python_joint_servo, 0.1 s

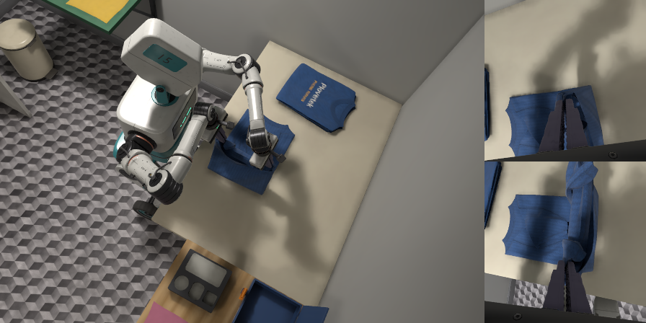R joints 134 26 -92 123 -62 73 106, 308 -4 1035, 22 21 -95, -12 -96 -24, 4. L joints 122 -7 -104 61 -71 95 55, 519 -30 1034, 24 18 -96, -12 -97 -21, 5. Torso joints 277. Base. Camera 525 -672 2405, -7 40 -91, 92 37 9
right.servo_j([2.336, 0.446, -1.604, 2.150, -1.080, 1.271, 1.853])
right.gripper.move(0.004)
left.servo_j([2.132, -0.115, -1.813, 1.059, -1.236, 1.655, 0.951])
left.gripper.move(0.005)
torso.move(0.277)
base.move(0.000, 0.000, 0.000)

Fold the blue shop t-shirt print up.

right.servo_j([2.314, 0.401, -1.620, 2.136, -1.118, 1.227, 1.882])
right.gripper.move(0.000)
left.servo_j([2.126, -0.057, -1.823, 1.135, -1.249, 1.634, 0.965])
left.gripper.move(0.000)
